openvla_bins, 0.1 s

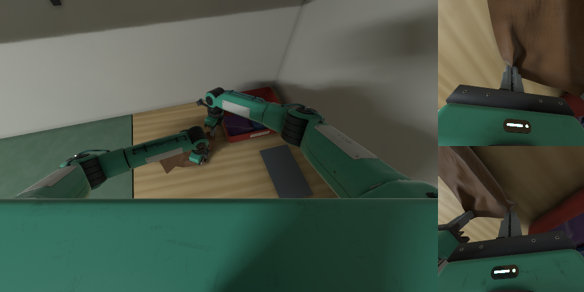R -31 -67 885, -9 67 74, 43 -64 63, 3. L -88 72 851, -1 50 87, 37 -80 47, 2. Base. Head 0 60. Camera 816, 0 -50 -87

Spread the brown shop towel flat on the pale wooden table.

128 123 120 129 131 132 9 125 122 120 129 130 132 3 128 128 128 128 128
